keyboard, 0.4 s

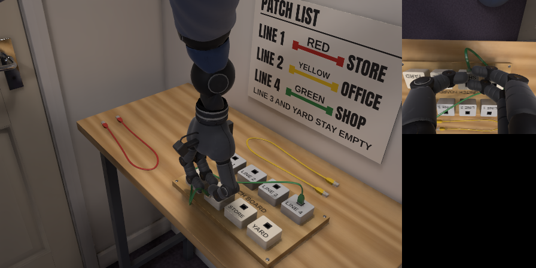R 22 549 612, 0 100 -1, -60 0 80, 1, tips 0 -13 158, 15 14 160, -15 7 158. Base. Camera 605, 0 55 83, 100 -1 0

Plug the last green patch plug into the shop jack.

> f5 e4 x1
